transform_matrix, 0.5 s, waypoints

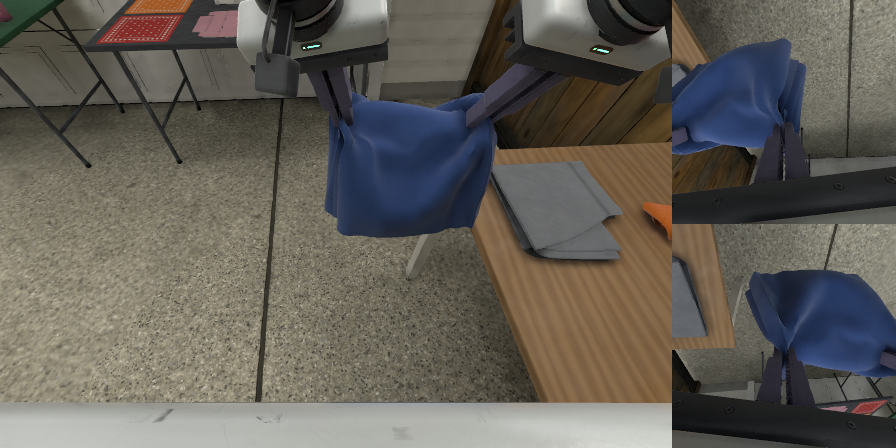R 490 -198 1117, 44 18 -88, -1 98 20, 6. L 495 -9 1117, 43 -20 -88, 7 98 -19, 4. Base. Head 0 55. Camera 140 0 1352, 58 0 -81, 0 -100 0
right matrix: -0.899 -0.014 0.437 0.490 0.073 0.980 0.183 -0.198 -0.431 0.196 -0.881 1.117; gripper: 0.006
left matrix: -0.901 0.071 0.427 0.495 -0.018 0.980 -0.199 -0.009 -0.432 -0.187 -0.882 1.117; gripper: 0.004
base: 0.000 0.000 0.000
head: 0.001 0.951

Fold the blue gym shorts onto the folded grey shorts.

right matrix: -0.900 -0.016 0.435 0.491 0.071 0.981 0.183 -0.197 -0.430 0.195 -0.882 1.116; gripper: 0.004
left matrix: -0.902 0.071 0.425 0.497 -0.018 0.980 -0.200 -0.008 -0.431 -0.187 -0.883 1.116; gripper: 0.002
base: 0.073 0.000 -0.001
head: 0.001 0.953
